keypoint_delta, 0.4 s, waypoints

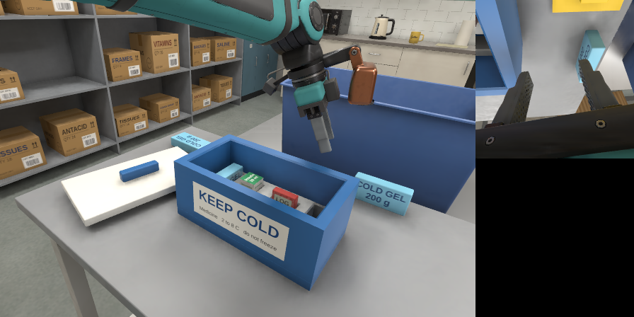R 188 236 528, 39 91 -14, 35 -1 94, 54. Camera 399, 2 48 88, 100 -4 0

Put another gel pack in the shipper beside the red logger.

R656570527470499483505500464
